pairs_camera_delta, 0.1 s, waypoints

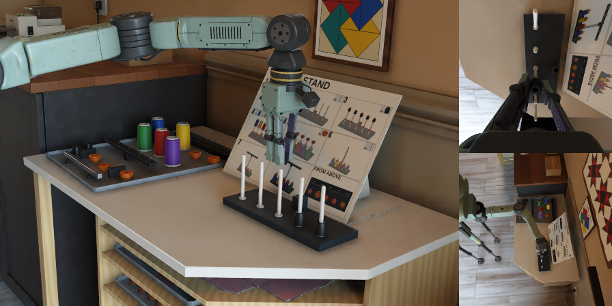R 107 0 1281, -3 95 30, 78 -17 60, 22. Base. Camera 538, 2 -95 -30

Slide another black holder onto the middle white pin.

position x=-1 y=+33 z=+10 rotation rx=+0.0 ry=-0.5 rz=-0.3 grip=-20 | base forward=+1 left=+0 turn_left=+0.0
